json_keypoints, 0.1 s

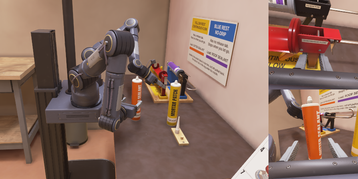R 293 -253 120, 50 87 0, 87 -50 0, 76. L 518 32 97, 83 -3 -56, 0 -100 5, 29. Base. Camera 182 -1223 559, 11 93 -36, 99 -11 4
{"right": {"points": [233.5, -357.3, 119.3, 251.7, -229.4, 119.9, 334.7, -277.0, 119.8]}, "left": {"points": [419.2, 35.5, 164.9, 518.5, 7.5, 98.7, 518.4, 56.9, 96.1]}, "base": [0.0, 0.0, 0.000]}

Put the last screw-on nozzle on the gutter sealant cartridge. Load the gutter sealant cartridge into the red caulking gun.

{"right": {"points": [233.5, -357.2, 119.4, 251.7, -229.3, 119.9, 334.7, -276.8, 120.1]}, "left": {"points": [408.6, 36.4, 171.9, 507.8, 8.4, 105.7, 507.7, 57.8, 103.2]}, "base": [0.0, -0.2, 0.000]}
